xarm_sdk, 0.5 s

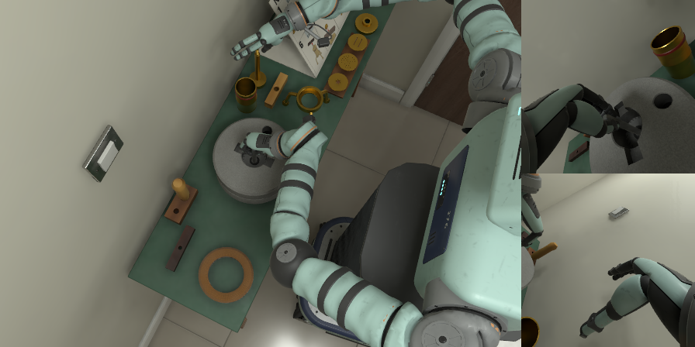R 527 -302 1022, 54 32 -78, 46 66 59, 81, tips 12 -11 103, 18 89 104, 3 90 105. L 459 -118 888, 12 4 -99, -99 -4 -13, 4, tips 13 -32 104, 18 -49 105, 4 -48 106. Camera 309 298 2119, 9 -28 -95, -95 -31 0
right.set_servo_cartesian([526.9, -301.5, 1021.6, 143.0, 12.1, 136.2])
right.set_gripper_position(850)
right.move_thumb(12.3, -10.7, 103.1)
right.move_index(17.7, 88.7, 104.4)
right.move_middle(3.4, 89.9, 105.3)
left.set_servo_cartesian([458.7, -118.1, 888.1, -172.7, 1.9, -87.4])
left.set_gripper_position(42)
left.move_thumb(12.6, -31.8, 104.3)
left.move_index(17.6, -48.7, 104.8)
left.move_middle(3.8, -48.0, 105.6)

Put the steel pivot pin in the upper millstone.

right.set_servo_cartesian([526.9, -301.6, 1021.7, 143.0, 12.2, 136.2])
right.move_thumb(12.3, -10.8, 103.2)
right.move_index(17.7, 88.8, 104.6)
right.move_middle(3.4, 89.9, 105.4)
left.set_servo_cartesian([459.0, -117.3, 869.9, -172.7, 1.9, -87.4])
left.set_gripper_position(0)
left.move_thumb(13.7, -43.4, 100.5)
left.move_index(17.0, -41.6, 102.1)
left.move_middle(3.6, -43.5, 103.5)
